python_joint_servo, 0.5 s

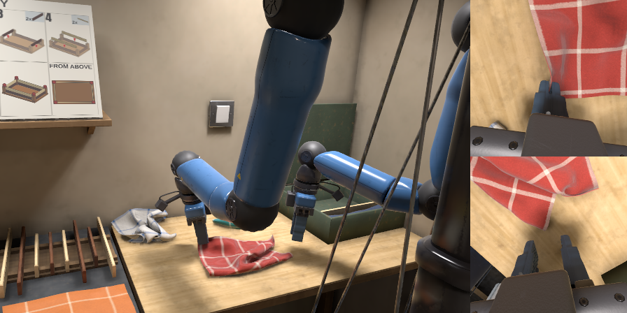R joints -25 -4 106 6 -100 -34, 380 -50 68, -1 11 -99, 87 -50 -6, 33. L joints 3 9 85 14 -95 -115, 495 181 39, 0 -24 -97, -91 40 -10, 2. Torso joints 755. Base. Camera -424 577 549, 85 -45 -26, -45 -89 5
right.servo_j([-0.439, -0.062, 1.859, 0.105, -1.753, -0.588])
right.gripper.move(0.033)
left.servo_j([0.045, 0.162, 1.491, 0.243, -1.658, -2.014])
left.gripper.move(0.002)
torso.move(0.755)
base.move(0.000, 0.000, 0.000)

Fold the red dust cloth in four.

right.servo_j([-0.429, 0.004, 1.773, 0.103, -1.733, -0.682])
left.servo_j([0.044, 0.162, 1.490, 0.241, -1.657, -2.013])
left.gripper.move(0.005)
